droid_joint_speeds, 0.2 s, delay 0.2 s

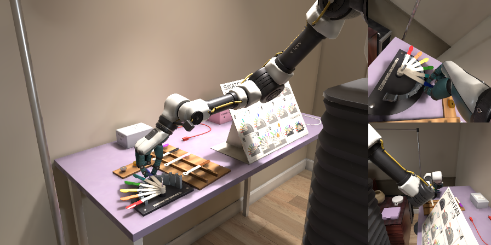R joints -1 39 85 33 -46 9, 445 -491 44, 4 -1 -100, 99 -16 4, 2, tips 15 34 124, 16 58 125, 6 44 70, -10 40 63, -21 39 57. Torso joints 444. Base. Camera 858 232 508, -57 -75 -34, -79 61 -1

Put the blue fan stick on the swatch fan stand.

[0.00, 0.00, 0.00, 0.00, 0.00, 0.00, 0.94, -0.005, -0.017, 0.001, 0.000, 0.022, 0.001, 0.000, 0.000, 0.000, 0.000, 0.000, 0.000, 0.000, 0.000, 0.000, 0.000, 0.000, 0.000, 0.00]
